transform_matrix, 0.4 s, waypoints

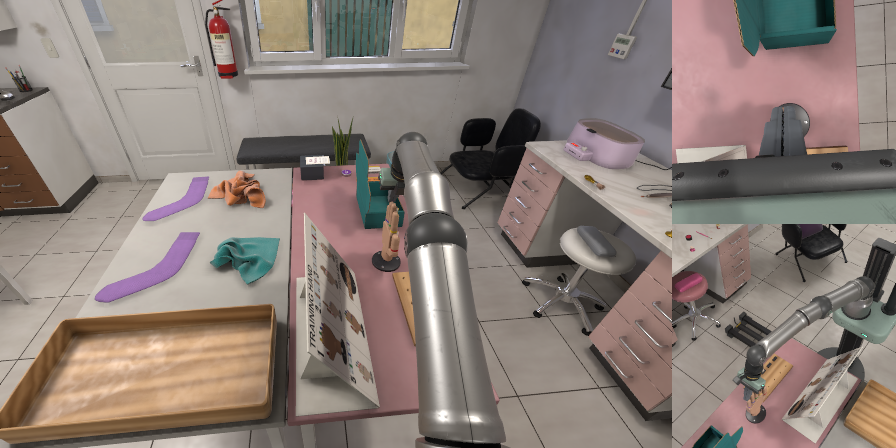R 839 -110 240, 38 3 -92, 0 -100 -3, 0. Camera 18 142 793, 78 -7 -62, -9 -100 0
matrix: 0.924 0.002 0.383 0.839 -0.011 -0.999 0.033 -0.110 0.383 -0.035 -0.923 0.240; gripper: 0.000

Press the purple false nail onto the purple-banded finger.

matrix: 0.924 0.002 0.383 0.839 -0.011 -0.999 0.033 -0.110 0.382 -0.035 -0.923 0.235
